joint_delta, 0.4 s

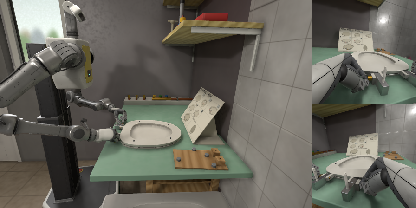R joints -48 37 -22 125 -6 -1 64, 272 -249 809, 33 62 -71, 95 -20 26, 0, tips 18 47 132, 18 56 133, 7 47 76, -11 44 67. L joints -25 18 -51 121 -12 -25 52, 315 -32 804, 12 -70 -70, -96 10 -26, 0, tips 17 -42 133, 18 -56 136, 7 -47 74, -11 -44 65. Torso joints 780. Base. Camera 329 -1107 1281, 20 93 -30, 98 -21 2

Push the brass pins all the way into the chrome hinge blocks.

R499506499501502504500500t499494501i499506501m500499502r500499502 L505508499501507503500500t501497500i501504499m500500500r500500500 B500500500
